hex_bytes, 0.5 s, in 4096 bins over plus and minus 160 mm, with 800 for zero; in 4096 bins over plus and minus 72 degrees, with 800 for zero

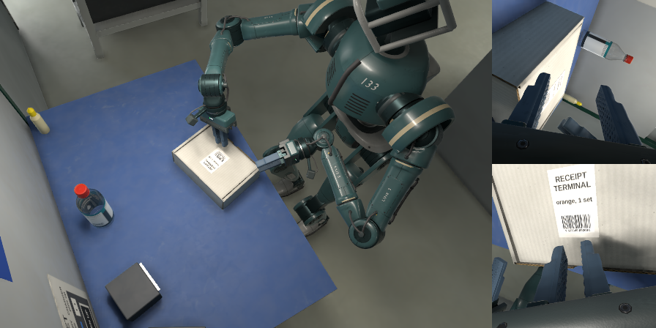R 14 1004 598, 17 94 -29, -74 32 59, 16. L 139 1010 516, -90 31 -32, -25 -94 -23, 50. Base. Camera 1136, 8 89 46, 100 -9 0

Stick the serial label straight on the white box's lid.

6BB98338A8008008008BD8008008008008008008B1800800800
